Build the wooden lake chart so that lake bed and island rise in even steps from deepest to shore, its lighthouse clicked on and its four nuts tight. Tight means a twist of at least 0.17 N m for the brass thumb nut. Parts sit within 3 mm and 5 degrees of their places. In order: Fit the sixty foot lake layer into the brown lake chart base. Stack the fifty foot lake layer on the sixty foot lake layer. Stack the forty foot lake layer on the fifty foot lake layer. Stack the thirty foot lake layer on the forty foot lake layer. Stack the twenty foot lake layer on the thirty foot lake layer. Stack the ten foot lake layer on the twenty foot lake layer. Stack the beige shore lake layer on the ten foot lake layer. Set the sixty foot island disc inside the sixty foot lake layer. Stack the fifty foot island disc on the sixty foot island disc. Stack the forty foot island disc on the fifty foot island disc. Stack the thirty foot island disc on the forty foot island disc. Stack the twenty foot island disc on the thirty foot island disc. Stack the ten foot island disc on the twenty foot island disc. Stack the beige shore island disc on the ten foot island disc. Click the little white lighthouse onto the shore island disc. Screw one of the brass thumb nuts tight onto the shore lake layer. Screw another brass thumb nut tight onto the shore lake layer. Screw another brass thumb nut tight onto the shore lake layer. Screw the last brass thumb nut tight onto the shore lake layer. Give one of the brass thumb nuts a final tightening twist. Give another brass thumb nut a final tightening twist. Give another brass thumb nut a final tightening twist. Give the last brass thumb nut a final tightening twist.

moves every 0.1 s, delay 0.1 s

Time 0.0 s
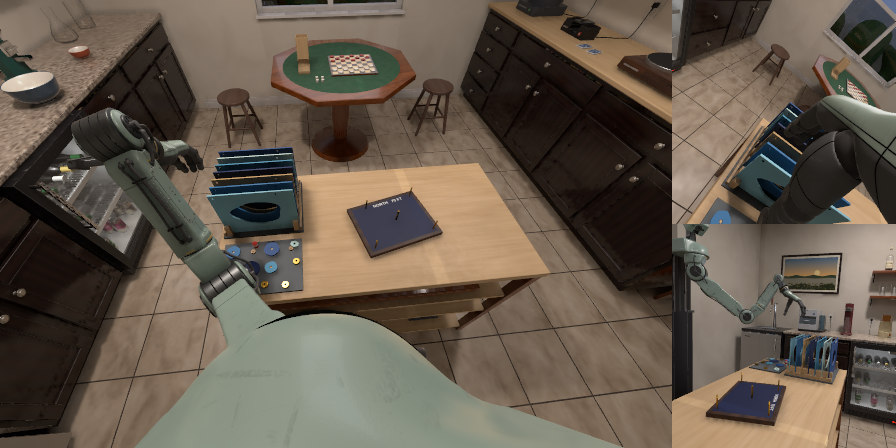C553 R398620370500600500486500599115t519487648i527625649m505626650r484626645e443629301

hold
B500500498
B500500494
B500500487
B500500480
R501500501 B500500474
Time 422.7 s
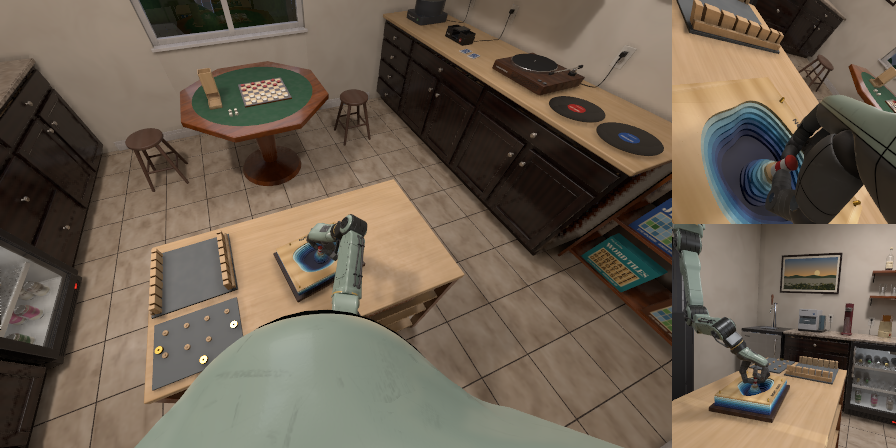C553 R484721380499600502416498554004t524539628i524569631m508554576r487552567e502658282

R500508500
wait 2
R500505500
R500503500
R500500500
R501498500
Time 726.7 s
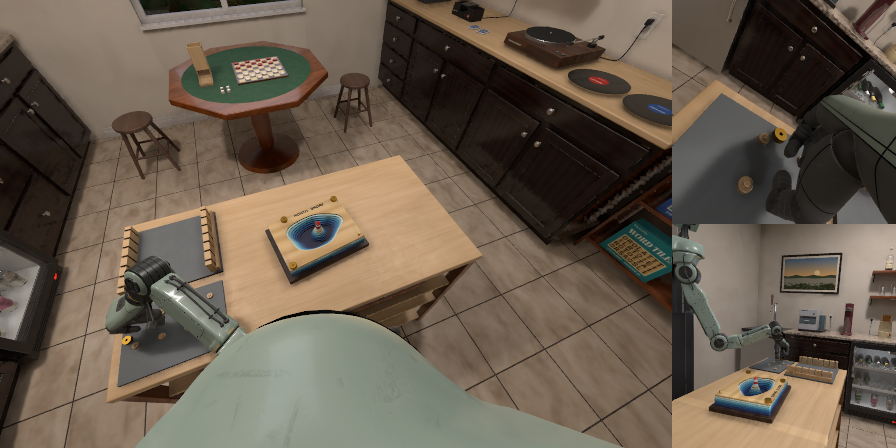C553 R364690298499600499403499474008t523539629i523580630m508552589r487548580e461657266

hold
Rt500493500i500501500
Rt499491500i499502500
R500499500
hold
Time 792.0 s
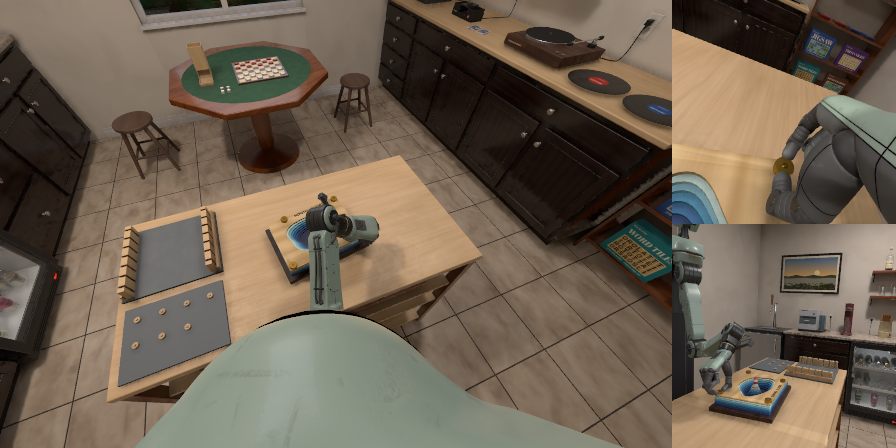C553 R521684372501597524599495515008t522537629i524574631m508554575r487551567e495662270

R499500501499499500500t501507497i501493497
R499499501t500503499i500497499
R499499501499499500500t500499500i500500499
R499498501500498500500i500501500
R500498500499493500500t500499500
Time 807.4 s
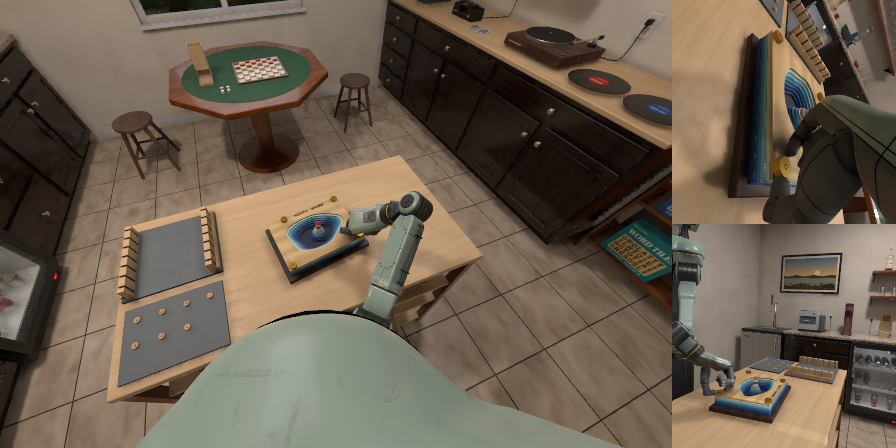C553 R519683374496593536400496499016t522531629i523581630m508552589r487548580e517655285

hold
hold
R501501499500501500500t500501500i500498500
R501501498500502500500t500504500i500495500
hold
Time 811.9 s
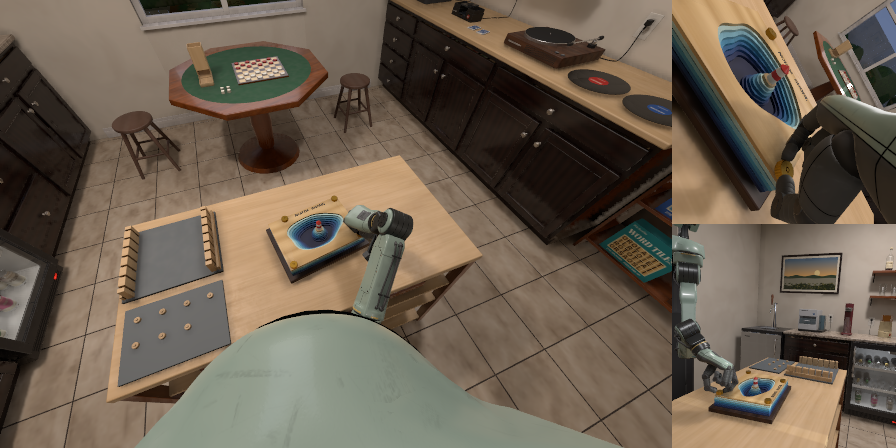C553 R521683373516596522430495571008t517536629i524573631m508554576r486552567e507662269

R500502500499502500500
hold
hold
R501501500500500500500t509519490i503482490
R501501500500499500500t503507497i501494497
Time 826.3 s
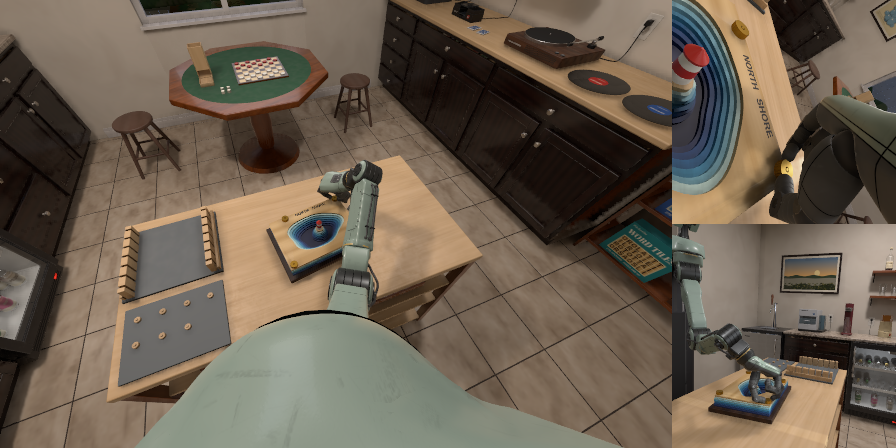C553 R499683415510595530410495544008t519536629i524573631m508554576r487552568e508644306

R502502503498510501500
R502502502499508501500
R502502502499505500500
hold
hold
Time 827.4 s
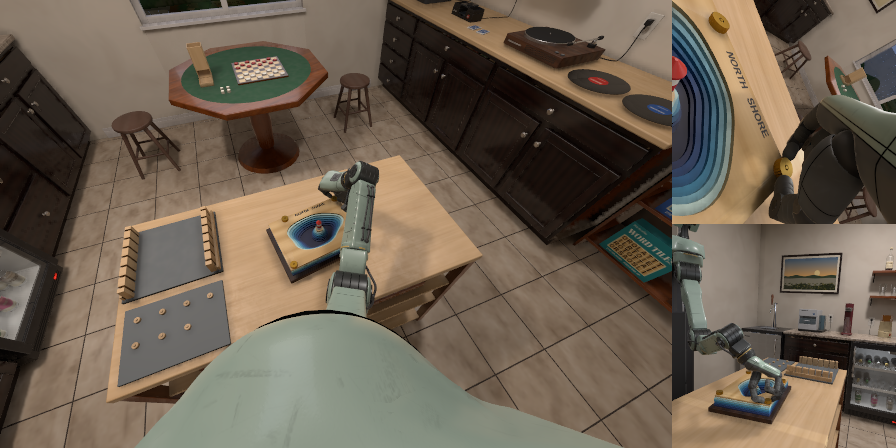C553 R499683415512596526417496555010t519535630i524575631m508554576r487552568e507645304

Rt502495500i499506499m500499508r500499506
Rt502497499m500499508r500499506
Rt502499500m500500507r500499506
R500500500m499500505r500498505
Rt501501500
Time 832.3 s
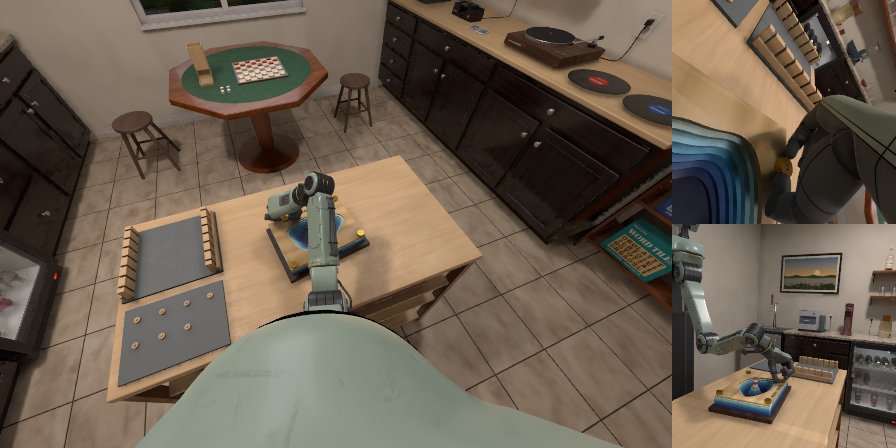C553 R453683390492593535401495490009t522536629i524575631m508552589r487548580e493651295

Rt500502500i500495500
Rt501504500i501494500
R501501500500501500500i500499499
R501502500500502500500t501505498i501495497m500500499
R501502500500504500500t502514493i503486492m500500496r500500497
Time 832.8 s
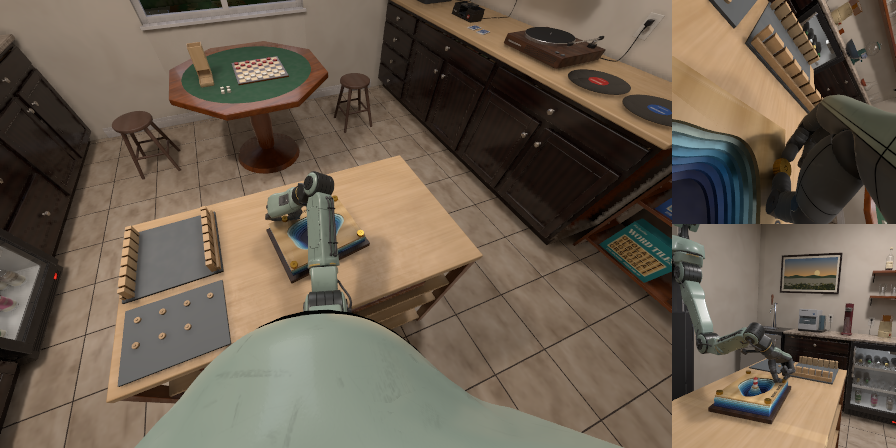C553 R453683390492593535401495491007t522537630i524573632m508553590r487548580e493651295

R500502500499509500500t503521488i505478487r500500496
R500501500497514500500t503523487i505476485m500500496
R500501500496516500500i505476486m500500496r500500497
R501501501497516500500t505524487m500500496r500500497
R501501501498513500500m500500496r500500497
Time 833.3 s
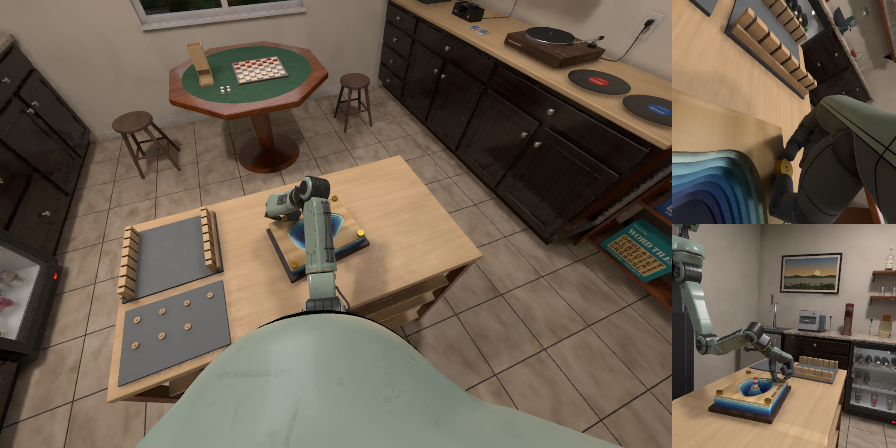C553 R453683390500595532401496512007t519536630i524573631m508553583r487549575e492653292

R501501501498509500500m500500496r500501497
R502501501499505500500t508525486m500500496r500501497
hold
R502501501500501500500t509525486m500501497r500501497
hold
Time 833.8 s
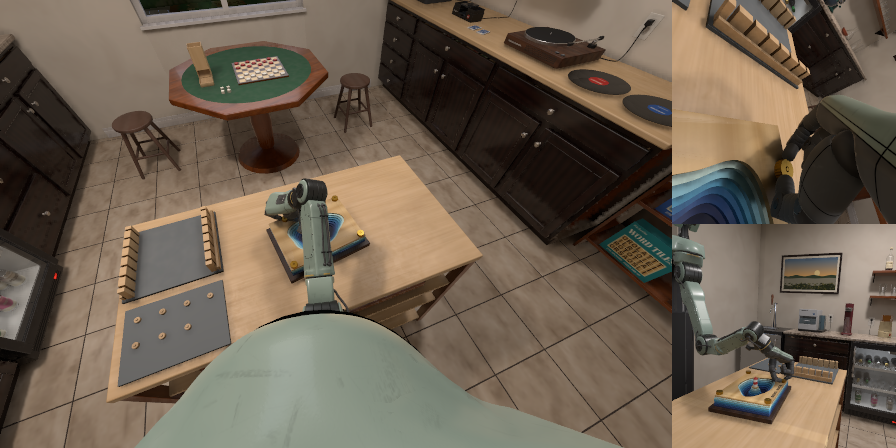C553 R453683390502596529403495522007t518536630i524573631m508553577r487550570e492654290

hold
R501501502499503500500r500501498
R501501502499506500500
R501501502498509500500
R501501502497511500500
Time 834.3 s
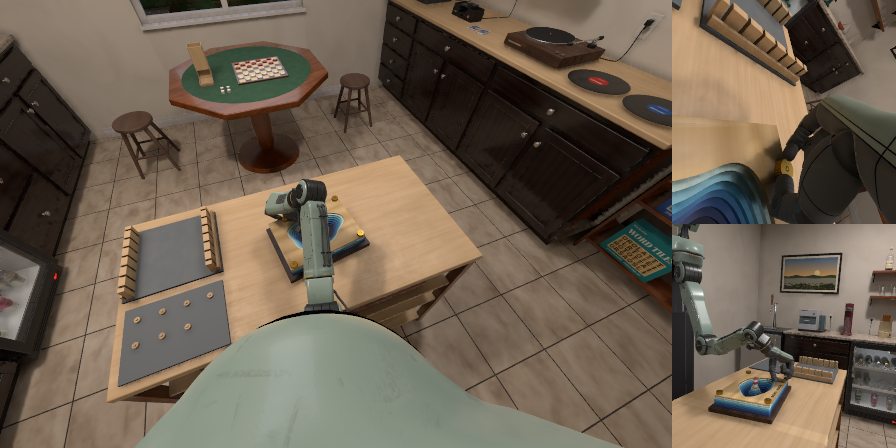C553 R453683390503596528404495528008t518536629i524573631m508554576r487551567e492655290

R501501502497510501500
R502501502498507501500
R502502502499504500500
Rt510525486i504477486r500501500
hold
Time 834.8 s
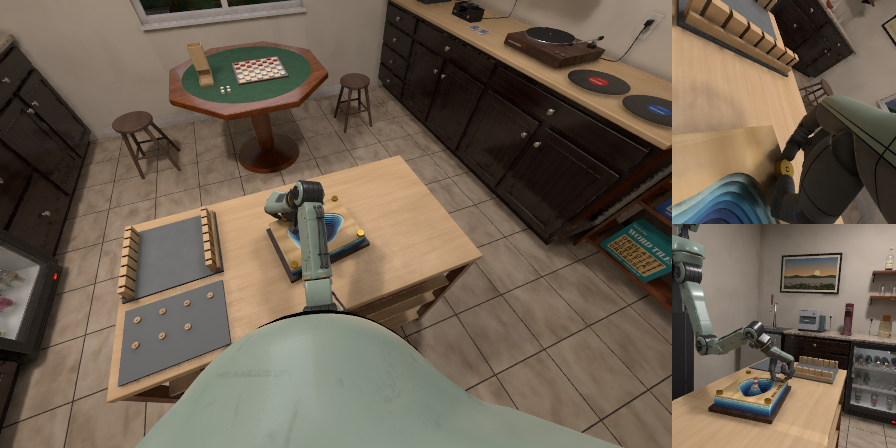C553 R453683390505597524408496538008t517536629i524573631m508554576r487551567e491655289

hold
R501502501t508519490i502482490
Rt502507497i500493497
Rt499500500i499500500
Rt498499500i498501500
Rt500499500i499501500
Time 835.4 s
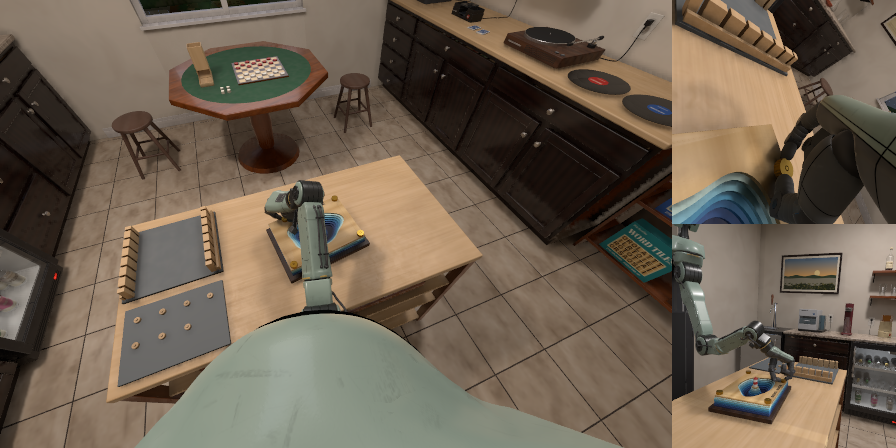C553 R454683390506597524408496539009t518536630i526574631m508554576r487552567e491655289

Rt501498500
Rt501497500i500502500m500500501r500499501
Rt501494500i499506500m500499504r500498504
Rt502497500i498506500m500500507r500497507
Rt503499500m500500507r500497508
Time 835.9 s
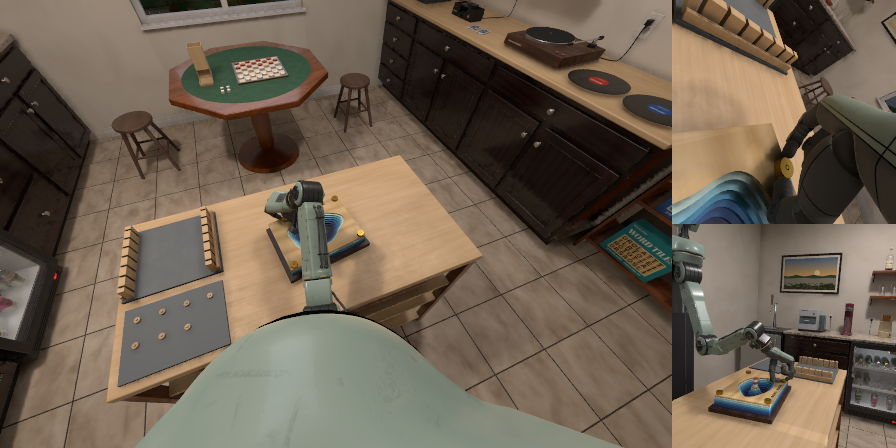C553 R454683390506597523408496540016t519531629i525578631m508553579r487550570e491655288

Rm500500507r500499507
Ri499500500m500499506r500500505
Rt501501500m500499505r500500503
Rr500500502
hold
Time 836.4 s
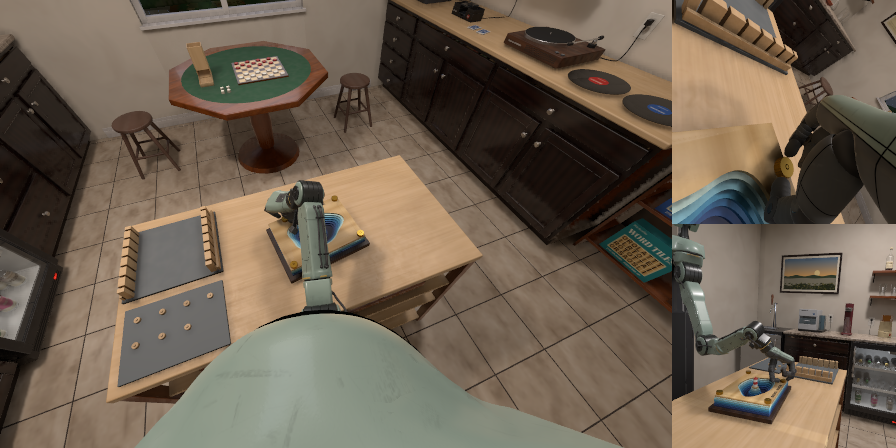C553 R454683390506597523408496539016t521531629i523581631m508552589r487548579e491655288

Rt501500500i500501500
hold
R500500500500501500500
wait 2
R500499500500499500500
R500497500
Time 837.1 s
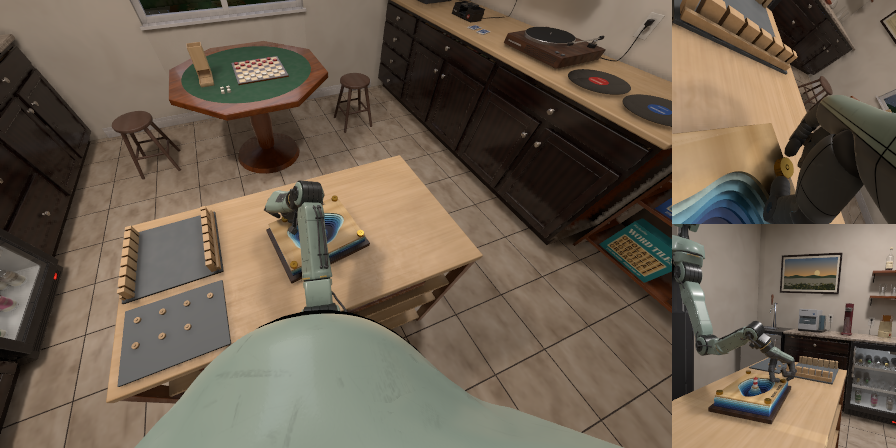C553 R454683390506597523408496540016t522531629i523582631m508552589r487549579e491655288

R501492498
R502488494501498500500
R504486484501495500500
R507486474502492500500
R511490463503488499500
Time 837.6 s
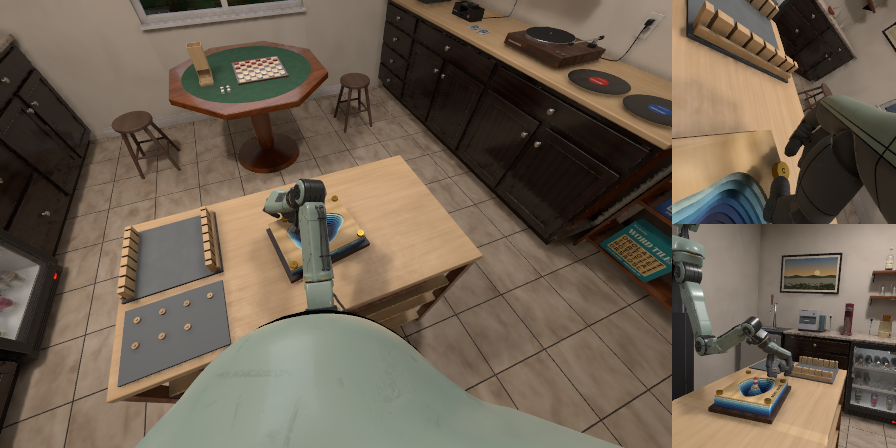C553 R455678385504597525406495535017t522531629i523582631m508552589r487549579e492656287

R513495454503485499500
R513498450503484500500
R514500449503483500500
R514503451503484499500
R513505454502485499500
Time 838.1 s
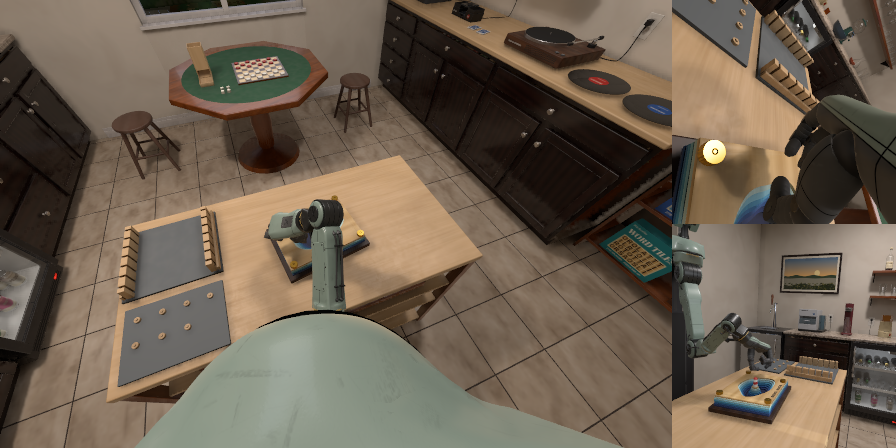C553 R461675360497594533400494506017t522531629i523582631m508552589r487549579e496662271

R510506463501487499500
R507507473501491499500
R504506484500495500500
R502504493
hold
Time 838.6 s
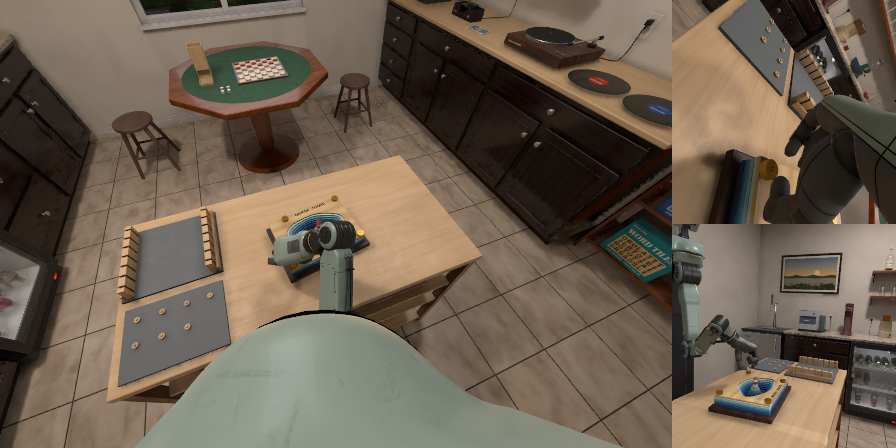C553 R465678345491593535401495489017t522531629i523582631m508552589r487549579e497665257

hold
R500500500500500499500
R500500500
hold
hold
R500502500
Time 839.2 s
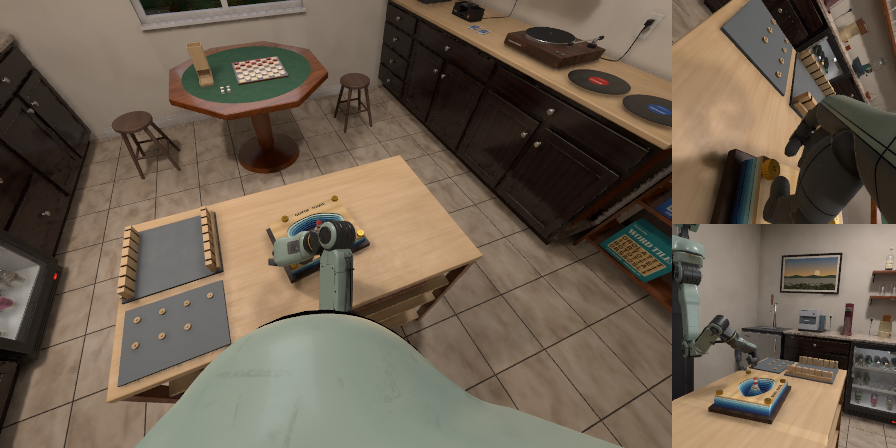C553 R465678345492593535401496489017t522531629i523582631m508552589r487549579e497665257

R500505499
R500508499500499500500
R501509499
R501508499
R500506500
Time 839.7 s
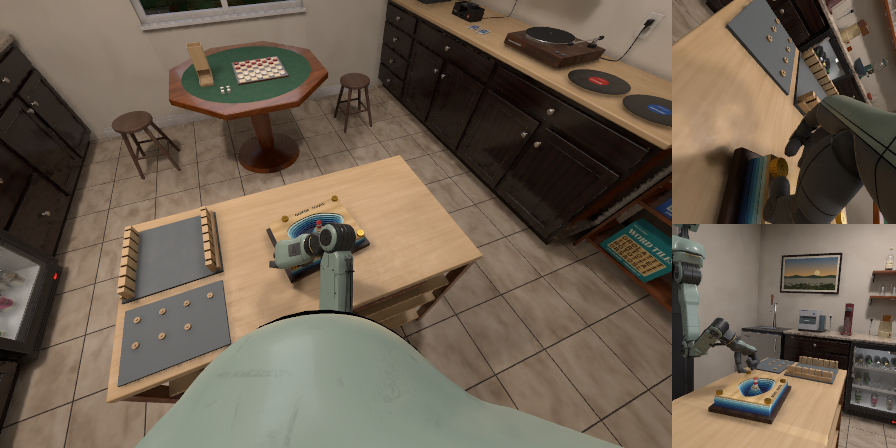C553 R466682344492593535401496488017t522531629i523582631m508552589r487549579e497665256

R500503500
hold
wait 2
R499501500500501501500t500504500i500496500
Rt500505500i501494500
R499501500500501500500
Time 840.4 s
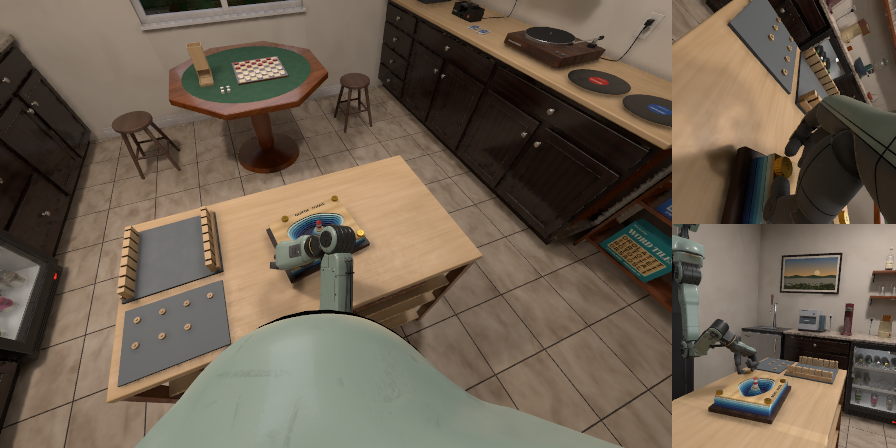C553 R465683344492593535401495489016t522531629i523581631m508552589r487549579e497665255

Ri501494500
Ri500494500
Rt500502500
Rt500503499i501494499
R500502501500501500500t500504499i501494499
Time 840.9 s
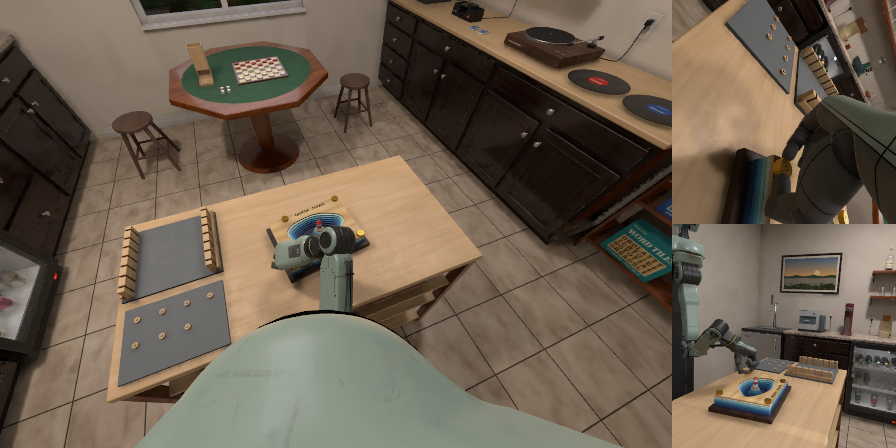C553 R465683344492593535401495490009t522535629i524574632m508552590r487549579e497665254

R500502501500502500500t500502500i500497499
R501502501499504500500t501509496i501491495m500500498r500500499
R501502501498509500500t502518492i503483490m500499496r500500496
R500502501497514500500t503524488i505477486
R500501501497516500500m500500496r500500496
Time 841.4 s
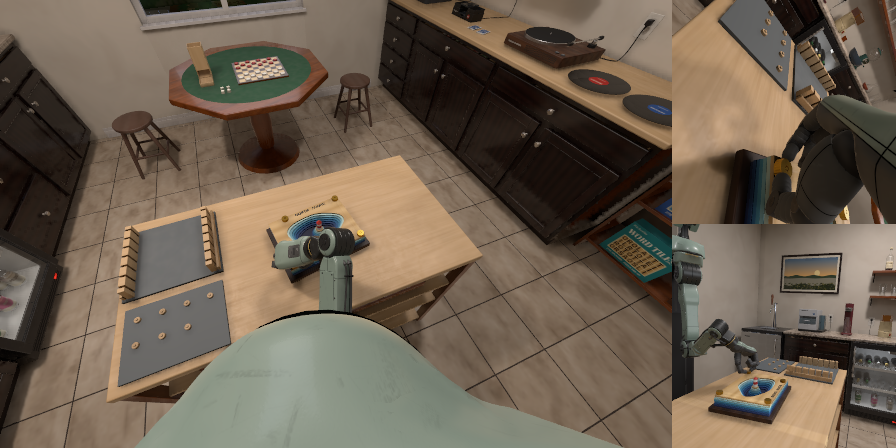C553 R465683344494594534400495497007t522536629i524572631m508552588r487549578e497665252

R501501502497516500500m500500496r500500497
R501502502497513500500t504524487m500500496r500500497
R501502501498508500500m500500496r500501497
R501502501499504501500
Rm500500496r500501497
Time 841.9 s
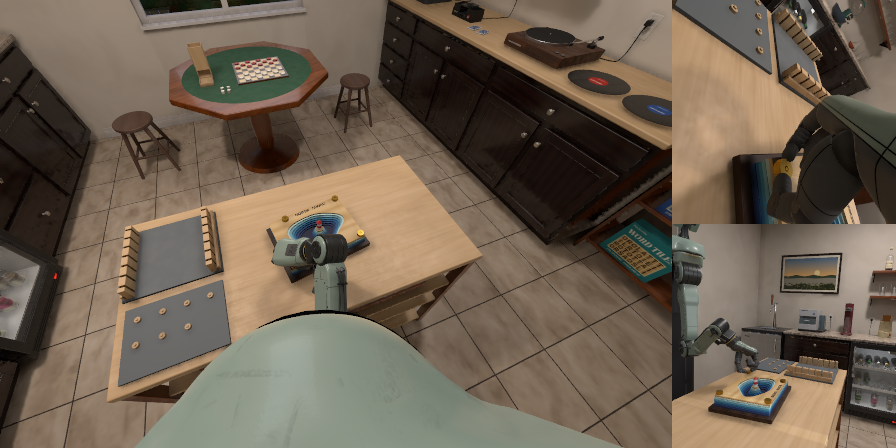C553 R466683344502595530402496521007t521536629i524572631m508552582r487549572e497666248

hold
Rm500501497r500501497
hold
R501502501499502500500
R501502501498505500500m500501499r500501499
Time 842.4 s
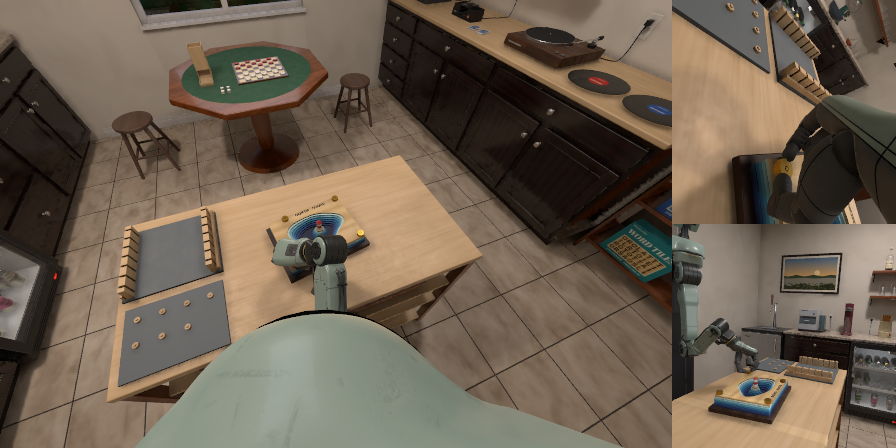C553 R466683344502595530403495523008t521536629i524573631m508553577r487551568e497666248

R501502501497509501500
R501502502497511501500
R501502501497509501500
R501502501498507501500
hold
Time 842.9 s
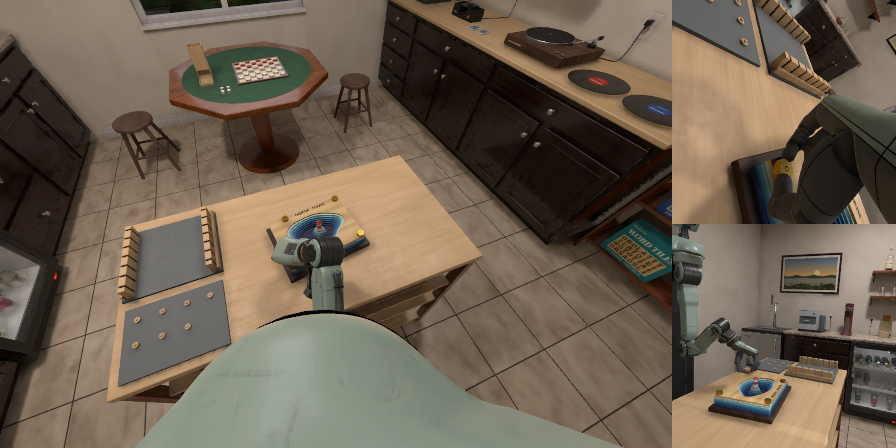C553 R466683344505597525407495536008t520536629i524573631m508554576r487551568e497666247

hold
R501502501499502500500
R501502501498505500500
R501502502497508501500
R501502502496510502500
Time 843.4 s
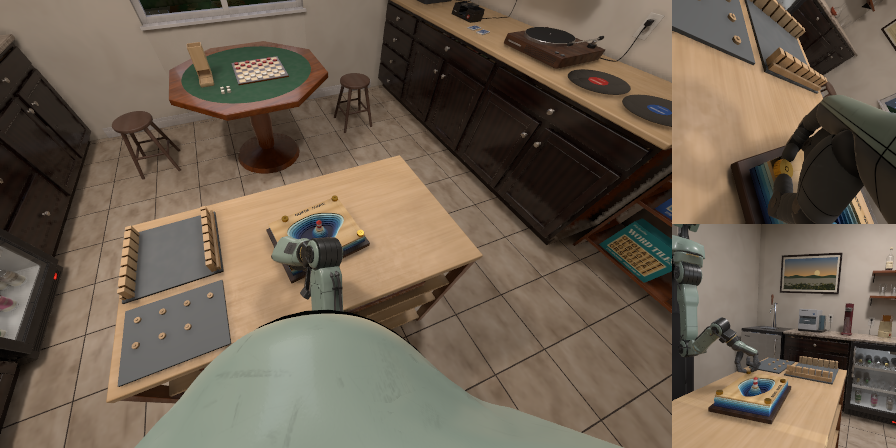C553 R466683344506597523409495542008t520536629i524573631m508554576r487552568e497666246

R501502501497509502500
R501502501498506501500
Rt507524486
R501502501499502500500
hold
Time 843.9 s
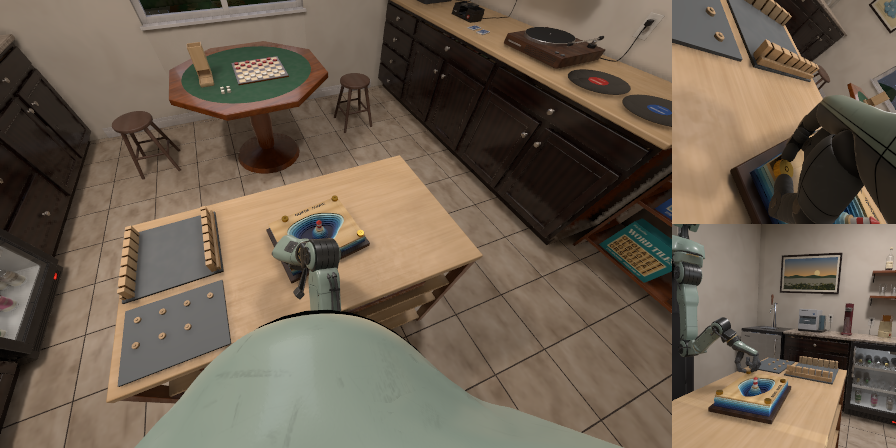C553 R466683344506598519415495552008t519536629i524573631m508554576r487551568e497666245

R501502501
hold
R501502501499504501500
R501502501497508501500
R501502501497510502500
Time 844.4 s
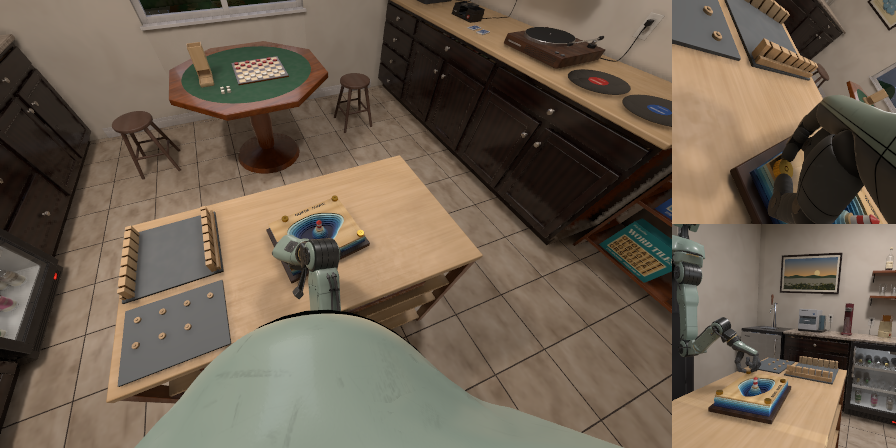C553 R466683344506598518416495555008t520536629i524573631m508554576r487551568e497666245

R501502501497509502500
R501502501498506501500
hold
hold
R502501501500500500500t506519491i503482491
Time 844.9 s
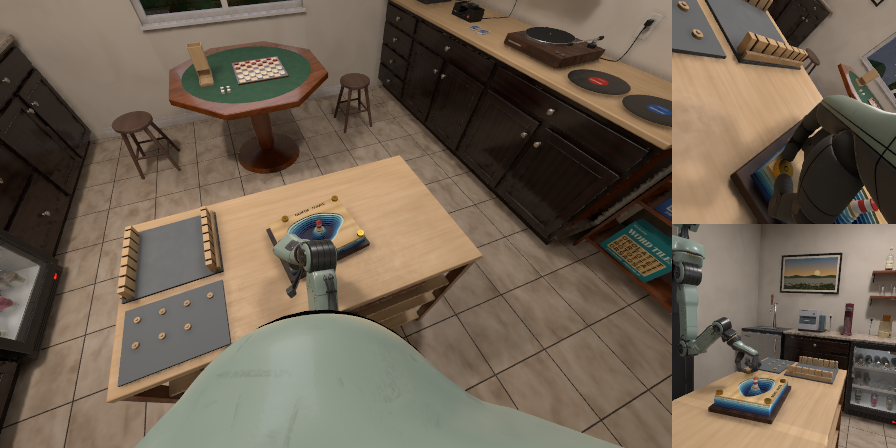C553 R466683344506599514423495564008t520536629i524573631m508554576r487552568e497666244

R502500500500499500500t502507497i501493497
Rt500499500i501500500
R503500501i500501500
Rt499499500
R502499500500499500500t500499500i500500499
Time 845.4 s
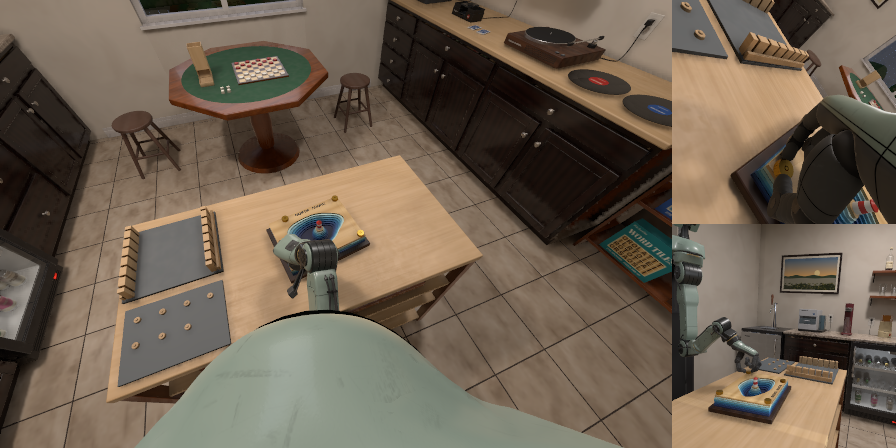C553 R466683344505599514423495563010t520535630i524575632m508554576r487551568e497666244

R501499500502494499500t500496500i500502499
R501498500504488497500t500494500i499507498m500499504r500499503
R500498499507478496500t501496499i499507498m500500507r500497507
R500499499509469496500t502500499i499505499m500500507r500497508
R500502500510465497500i500501500m500500507r500498507
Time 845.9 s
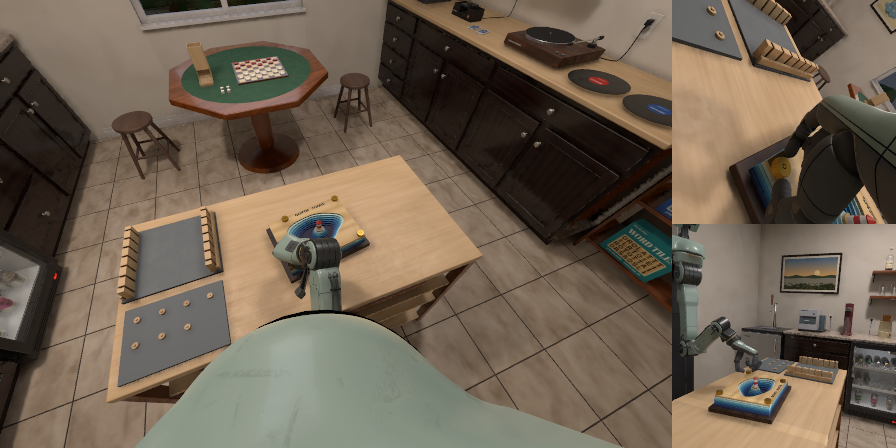C553 R466682344506598521412495546018t520530629i523581630m508553580r487550571e497666246

R499503500509464498500i500499501m500499506r500500505
R499503500506471499500m500499505
R500502500503480500500i500499500r500500502
R500501500501489500500
Rm500500501r500500501
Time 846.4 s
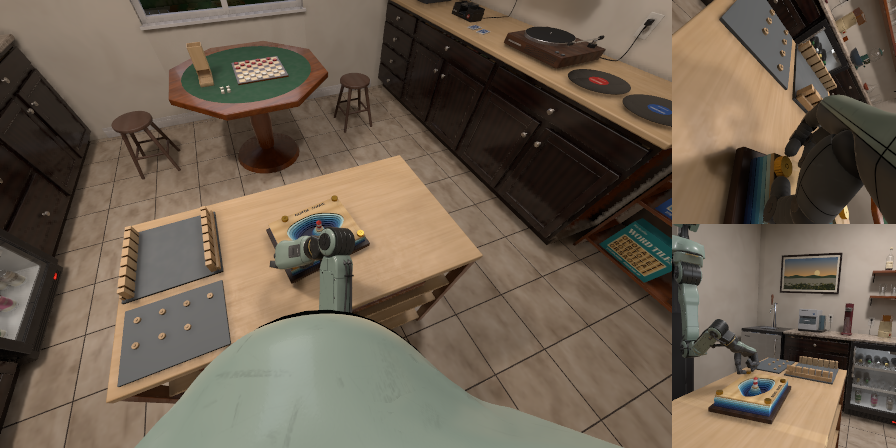C553 R466683344493593535401496491017t522531628i523582631m508552589r487548579e497665254

hold
hold
R499500500500501500500t500503500i500497500
R499500500500502500500t501505500i501495500
hold
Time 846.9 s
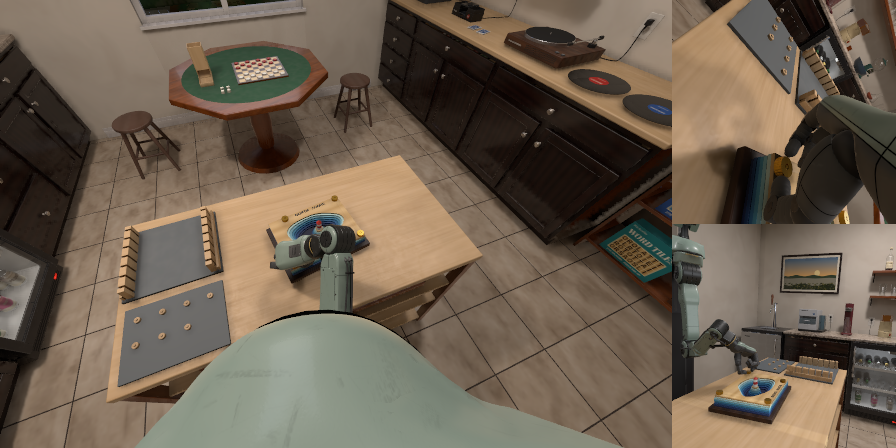C553 R465683344492593535401496489014t522533628i523580630m508552590r487548580e497665255

R500500499t500503500i500495500
Ri500495500
Rt500497500
Ri501495500
R500501501500501500500i501495500
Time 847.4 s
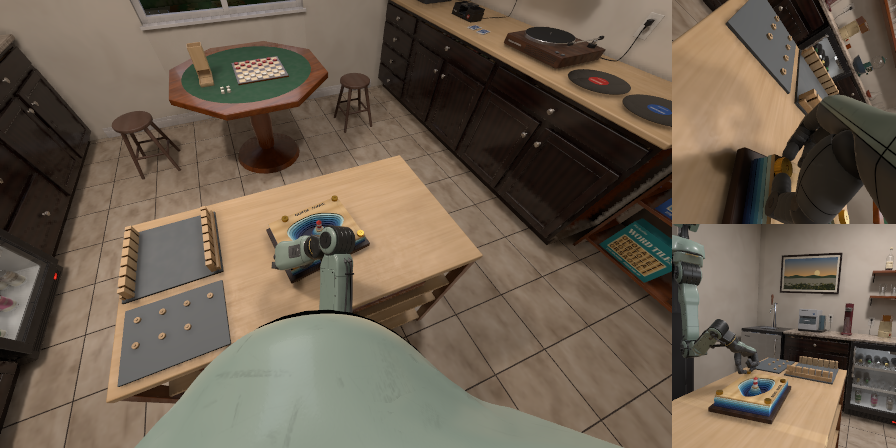C553 R465683344492593535401496490009t522534629i524573631m508552590r487548580e497665254

R500501501500502500500
R501501501499504500500i500494500
R502501501498509500500
R502501502498514500500i500494499
R502502502497517500500t500505499i501495497m500500499
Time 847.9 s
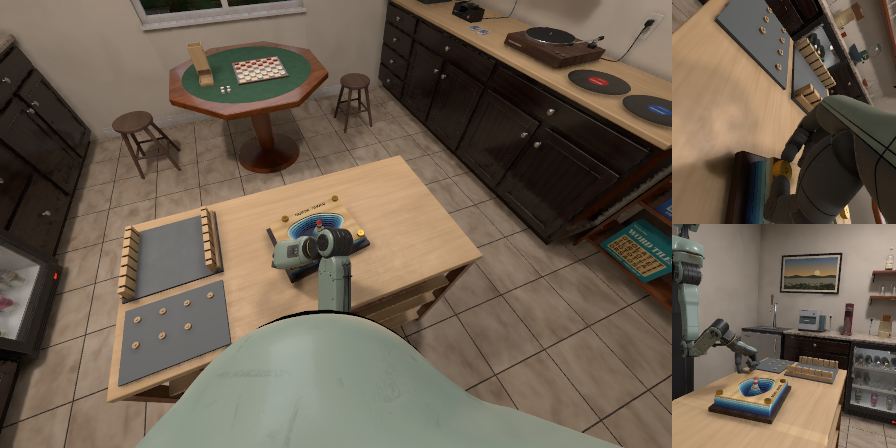C553 R465683344496594534400496500010t522532629i524571632m508553590r487548580e497665253

R502502502496516501500t501514495i503486492m500500496r500500497
R502502501497512501500t502521491i504479487r500500496
R502502501498508500500t502522489i504476485m500500496
R501502501499505500500i504476484m500500496r500500497
Rt503522488m500500496r500500497
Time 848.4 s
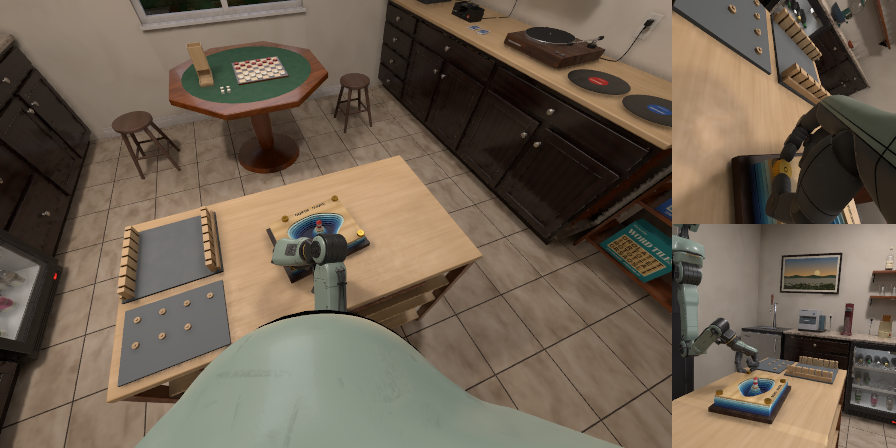C553 R466683344502596530402496522008t522535629i525571632m508553585r487548576e497666249

Rm500500496r500500497
R502502502m500500496r500501497
Rm500500496r500501497
R502502502499503500500
R501502502498506500500t505522488i505476485m500500497r500501497
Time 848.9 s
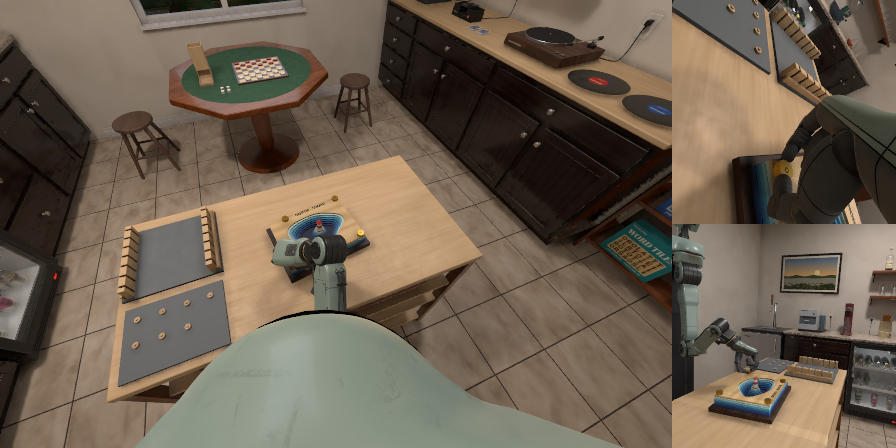C553 R466683344502596529403495523008t520535629i524572632m508553579r487549571e497666248

R501502503498509501500
R501502503497511501500m500501498r500501498
R501502502497510501500
R501502502498508500500r500501499
hold
